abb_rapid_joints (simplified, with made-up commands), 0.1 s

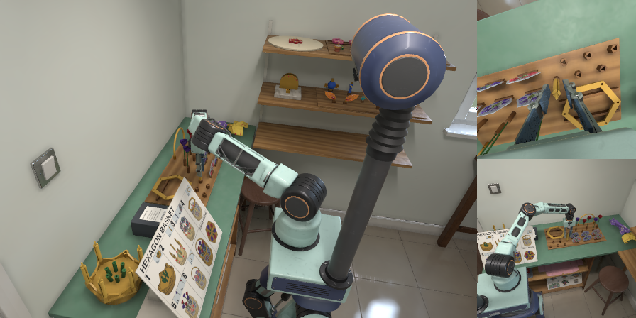R joints 22 76 -60 61 62 72 105, 463 -475 86, 0 1 -100, 0 100 1, 34. Torso joints 381. Base. Camera 141 705 970, 10 -83 -55, -99 -15 6
MoveAbsJ [21.9,76.5,-59.6,61.5,62.2,71.6,105.0], v10, fine, tool0;
g_MoveTo 33.7;
Set_torso [381.0];
Set_base [0.0,0.0,0.0];

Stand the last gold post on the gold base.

MoveAbsJ [21.4,78.7,-59.9,62.2,64.8,69.6,103.9], v200, fine, tool0;
g_MoveTo 27.7;
Set_base [0.0,0.1,0.0];
